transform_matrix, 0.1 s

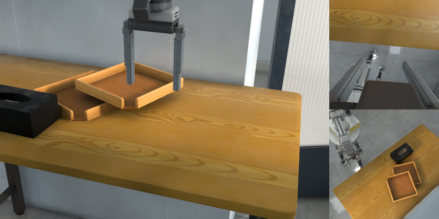R 459 -146 237, 0 0 -100, 0 -100 0, 80. Camera -216 -377 537, 85 26 -45, 30 -95 1
matrix: 1.000 0.000 0.000 0.459 0.000 -1.000 0.000 -0.146 0.000 0.000 -1.000 0.237; gripper: 0.080

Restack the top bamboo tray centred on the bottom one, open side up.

gripper: 0.077
